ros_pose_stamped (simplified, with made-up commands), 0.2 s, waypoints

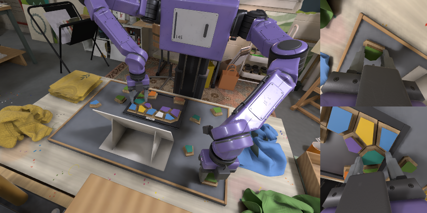R 401 -153 51, 1 0 -100, 58 -81 0, 56. L 645 229 43, 0 0 -100, 40 -92 0, 40. Base. Camera 930 149 552, -70 -25 -67, -37 93 4
right_pose: {position: {x: 0.4014, y: -0.1529, z: 0.0515}, orientation: {x: -0.952, y: -0.306, z: -0.003, w: 0.000}}
right_gripper: {position: 0.0557}
left_pose: {position: {x: 0.6453, y: 0.2294, z: 0.0431}, orientation: {x: -0.979, y: -0.202, z: 0.000, w: 0.001}}
left_gripper: {position: 0.0404}
base: {forward: 0.0000, left: 0.0000, turn_left: 0.000}

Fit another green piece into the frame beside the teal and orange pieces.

right_pose: {position: {x: 0.4046, y: -0.1606, z: 0.0771}, orientation: {x: -0.951, y: -0.310, z: -0.001, w: -0.004}}
left_pose: {position: {x: 0.6323, y: 0.2195, z: 0.0742}, orientation: {x: -0.989, y: -0.150, z: -0.003, w: -0.002}}
left_gripper: {position: 0.0375}
base: {forward: -0.0004, left: 0.0000, turn_left: 0.000}
